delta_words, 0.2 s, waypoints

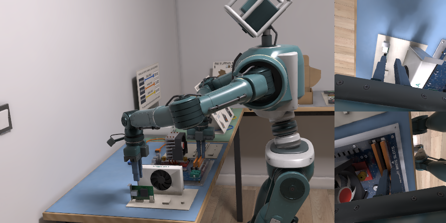R 101 580 1664, -4 100 1, 96 4 -27, 5. L -146 541 1378, 0 100 1, 28 -1 96, 20. Base. Camera 638, -2 22 97, 100 8 0

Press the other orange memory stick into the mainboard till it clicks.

R right 1 down 3 away 1 close 5 L right 0 B500500500
